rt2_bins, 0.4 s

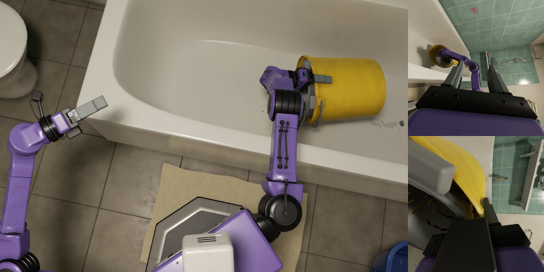R 330 -722 363, -54 -82 -17, -1 -19 98, 34. L 554 -5 760, -5 -100 -6, -35 -4 94, 55. Camera 168 -53 1715, 17 -13 -98, -55 -84 1

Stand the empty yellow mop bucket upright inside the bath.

0 128 128 128 123 131 128 255 128 128 128 128 128 128 107
